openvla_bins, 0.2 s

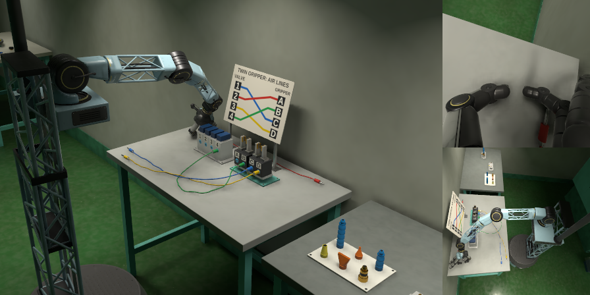R -139 -89 2883, -34 61 72, 62 -43 66, 22, tips 0 -24 158, 30 122 159, 0 22 160, -30 125 157. Base. Camera 1116, 0 -91 -41

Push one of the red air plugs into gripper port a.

128 126 127 128 128 128 44 128 126 128 128 128 128 128 130 128 128 128 128 128 128 128
